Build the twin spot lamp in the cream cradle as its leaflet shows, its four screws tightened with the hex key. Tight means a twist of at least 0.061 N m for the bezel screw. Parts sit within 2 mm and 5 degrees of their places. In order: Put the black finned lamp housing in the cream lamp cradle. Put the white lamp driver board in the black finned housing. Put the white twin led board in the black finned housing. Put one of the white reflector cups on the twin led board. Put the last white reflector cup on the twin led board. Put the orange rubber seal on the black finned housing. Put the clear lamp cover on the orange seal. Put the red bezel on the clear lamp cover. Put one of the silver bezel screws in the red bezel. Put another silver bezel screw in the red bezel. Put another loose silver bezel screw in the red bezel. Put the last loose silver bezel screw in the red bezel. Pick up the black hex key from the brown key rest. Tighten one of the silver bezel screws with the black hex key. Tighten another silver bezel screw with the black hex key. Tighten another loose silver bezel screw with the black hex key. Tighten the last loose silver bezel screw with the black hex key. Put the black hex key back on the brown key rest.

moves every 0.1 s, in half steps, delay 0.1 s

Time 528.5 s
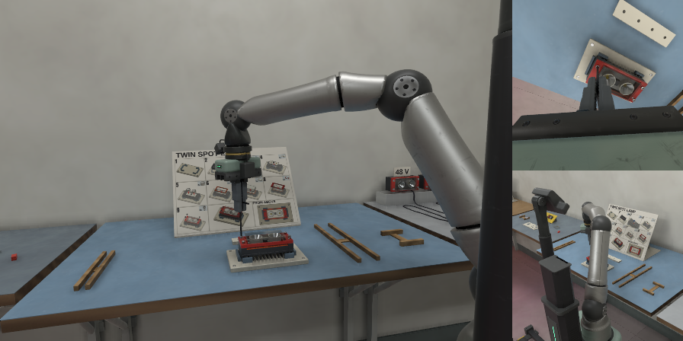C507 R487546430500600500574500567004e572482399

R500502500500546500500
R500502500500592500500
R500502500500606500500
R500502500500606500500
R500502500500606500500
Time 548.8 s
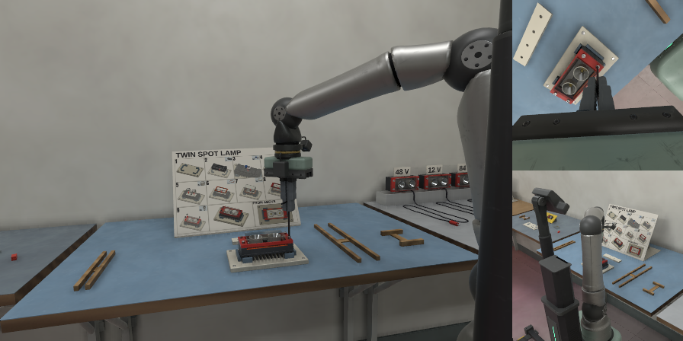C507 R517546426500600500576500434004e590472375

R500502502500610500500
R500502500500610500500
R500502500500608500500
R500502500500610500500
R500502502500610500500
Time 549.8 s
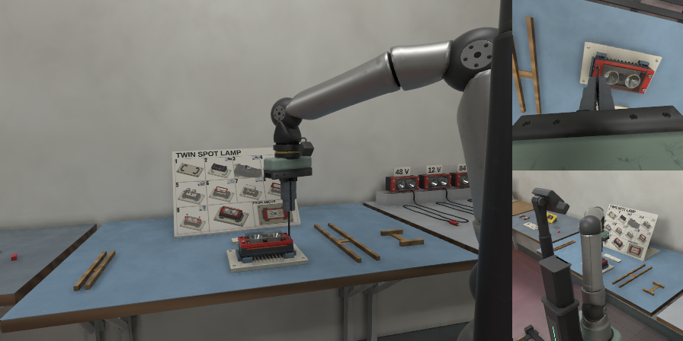C507 R517546426500600500406500465004e590472375

R500502502500608500500
R500502500502608500500
R500502500502608500500
R500502500500608500500
R500502502500608500500
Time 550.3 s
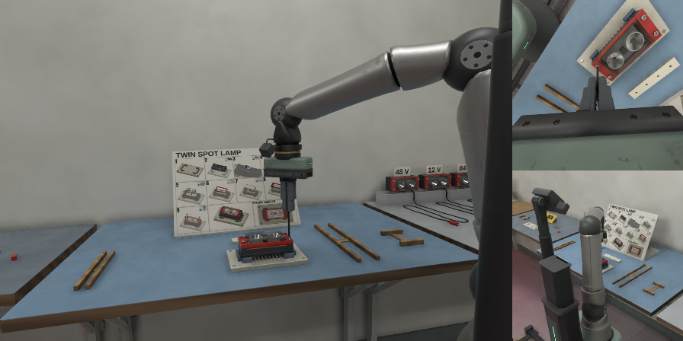C507 R517546426500600500421500562004e590472375

R500502500500608500500
R500502500502608500500
R500502500502602500500
R500496500500564500500
R500490500500514500500
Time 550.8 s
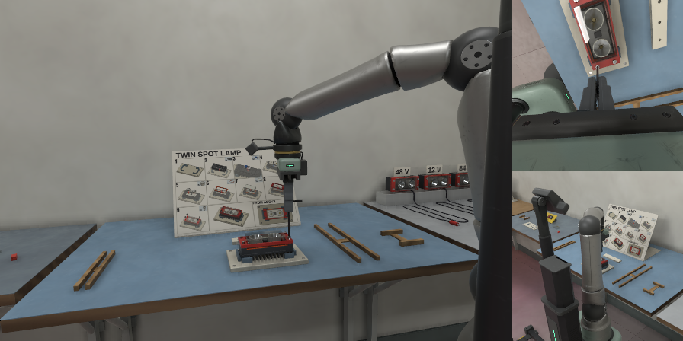C507 R517546426500600500511500599004e590472375

R500490500500456500500
R500494502500412500500
R500500502500396500500
R500500500500394500500
R500500500500394500500
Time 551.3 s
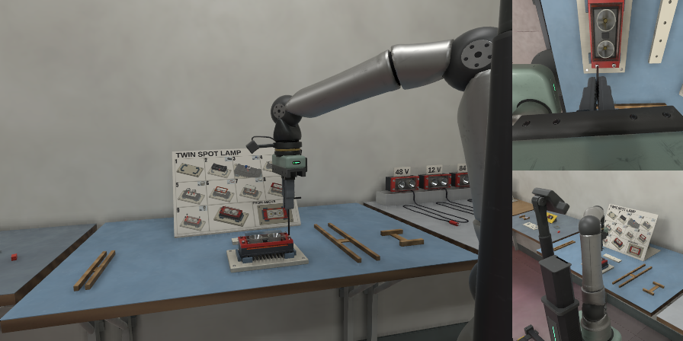C507 R517545427500600500466500594004e590472375

R500500500500392500500
R500500500500392500500
R500500500500392500500
R500500500500392500500
R500500500500392498500
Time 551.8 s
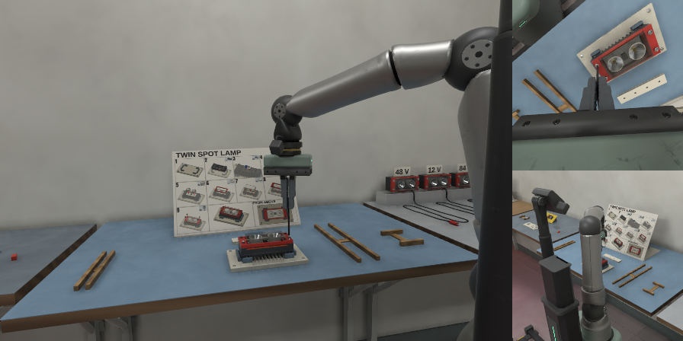C507 R517545427500600500402500519004e590472375

R500500500500392498500
R500500500500392500500
R500500500500392500500
R500500500500394500500
R500500500500392500500
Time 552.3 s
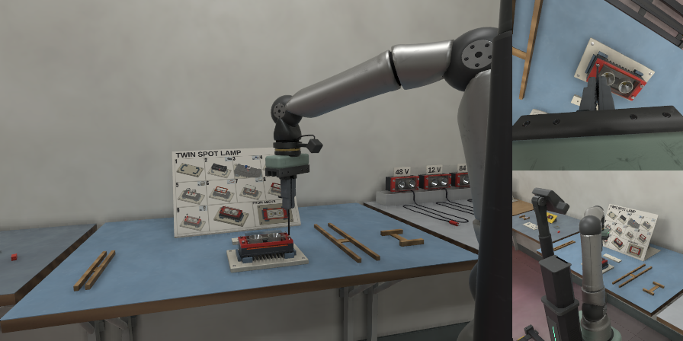C507 R517545427500600500433500426004e590472375

R500500498500392500500
R500500500500392500500
R500500500500392500500
R500500500500392500500
R500500500500394500500
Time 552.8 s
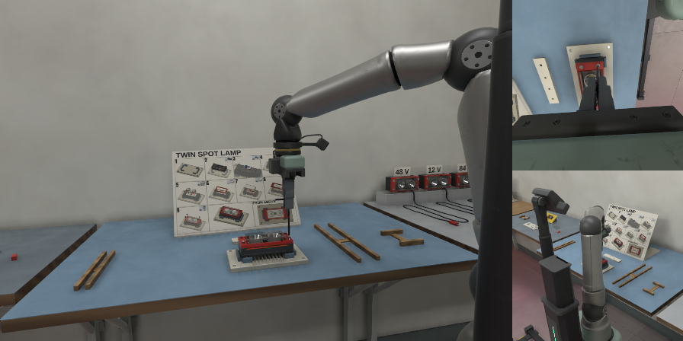C507 R517545427500600500529500404004e590472375

R500500500500394500500
R500500500500392500500
R500500500502392500500
R500500500500392500500
R500500500500392500500
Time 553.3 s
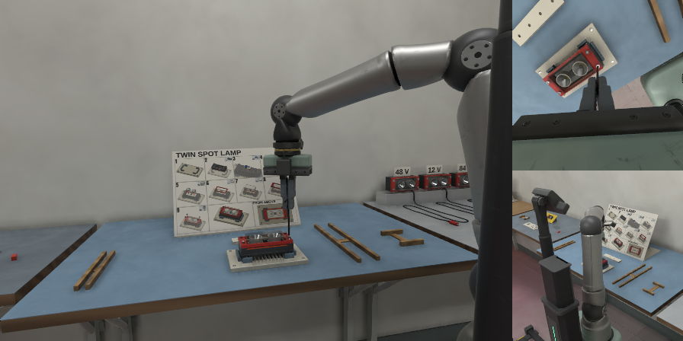C507 R517545427500600500597500475004e591472376

R500502500500400500500
R502506500500438500500
R500512500500478500500
hold
hold
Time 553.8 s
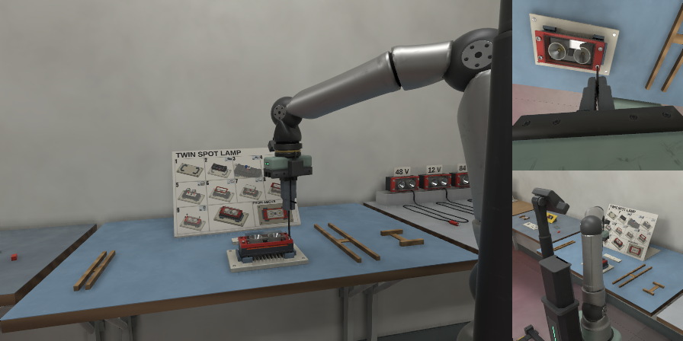C507 R517546426500600500590500543004e591472376

hold
R500502500500546500500
R500502500500592500500
R500502500500608500500
R500502500500610500500
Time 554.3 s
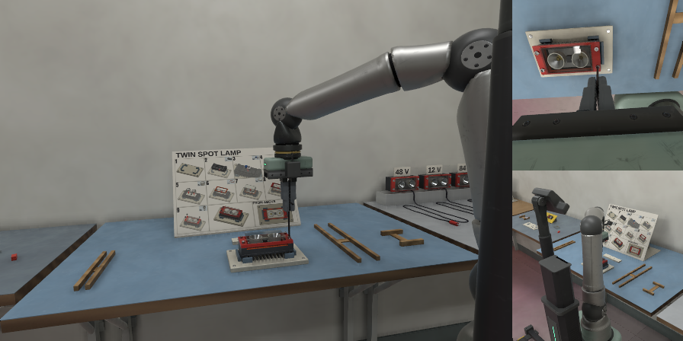C507 R517546427500600500599500511004e591472376

R500502500500610500500
R500502500500610500500
R500502500500610500500
R500502502500610500500
R500502500500610500500
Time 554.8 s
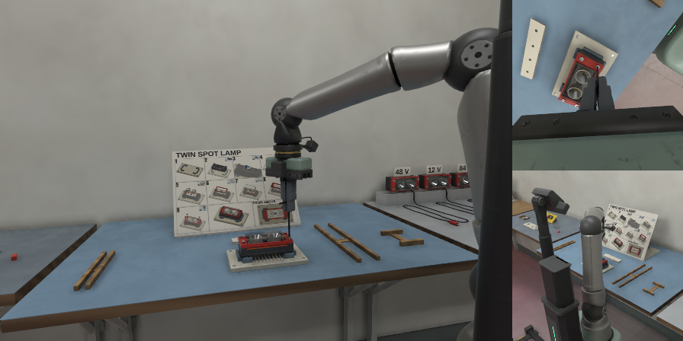C507 R517546427500600500561500421004e590472376

R500502500500610500500
R500502500500610500500
R498502502500610500500
R498502502500610500500
R500502502500610500500
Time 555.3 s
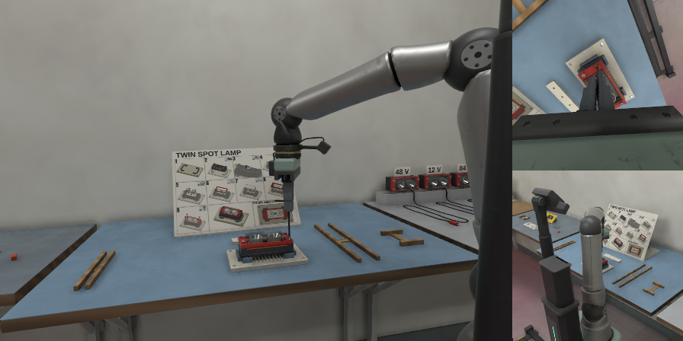C507 R517546427500600500463500407004e590472375

R500502500500610502500
R500502500502610500500
R500502500500610500500
R500502502500610500500
R500502500500610500500
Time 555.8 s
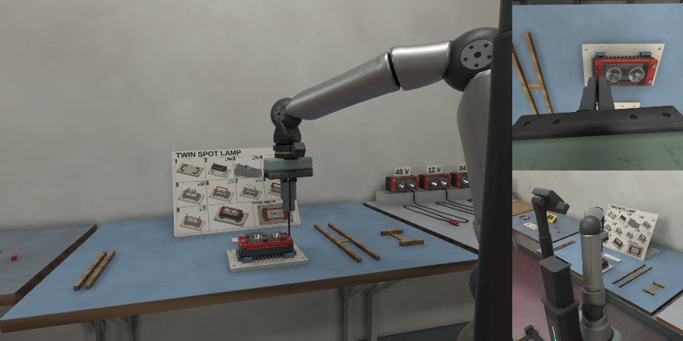C507 R517546427500600500401500484004e590472375

R500502500500610500500
R500502500500608500500
R500502502500608500500
R500502500500608500500
R500502500502610500500
